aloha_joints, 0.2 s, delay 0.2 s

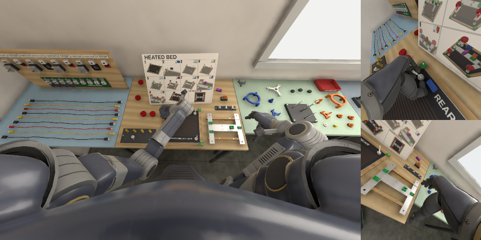R joints 30 -3 18 129 28 -98 -37, 323 -342 151, 0 0 -100, 100 0 0, 96, tips 15 -12 123, 21 106 124, 4 106 125, -13 107 122, -28 104 102. L joints -38 23 5 69 -40 -93 110, 488 75 4, 18 -5 -98, -27 -96 0, 13, tips 17 -27 105, 17 -67 107, 6 -43 71, -10 -41 63, -21 -40 57. Torso joints 664. Base. Head 0 63. Camera 96 -1 685, 45 0 -89, 0 -100 0
[-0.670, 0.395, 0.080, 1.196, -0.700, -1.629, 1.927, 0.14, 0.017, -0.027, 0.105, 0.017, -0.067, 0.107, 0.006, -0.043, 0.071, -0.010, -0.041, 0.063, -0.021, -0.040, 0.057, 0.529, -0.056, 0.313, 2.256, 0.485, -1.717, -0.646, 1.00, 0.015, -0.012, 0.123, 0.021, 0.106, 0.124, 0.004, 0.106, 0.125, -0.013, 0.107, 0.122, -0.028, 0.104, 0.102, 0.664, 0.000, 0.000, 0.000, -0.001, 1.098]

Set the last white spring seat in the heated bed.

[-0.659, 0.352, 0.076, 1.392, -0.706, -1.730, 1.808, 0.15, 0.017, -0.026, 0.106, 0.017, -0.067, 0.108, 0.006, -0.043, 0.074, -0.010, -0.041, 0.065, -0.021, -0.039, 0.059, 0.529, -0.057, 0.313, 2.258, 0.486, -1.717, -0.646, 1.00, 0.015, -0.012, 0.123, 0.021, 0.106, 0.124, 0.004, 0.106, 0.125, -0.013, 0.107, 0.122, -0.028, 0.104, 0.102, 0.664, 0.000, 0.000, 0.000, 0.000, 1.096]
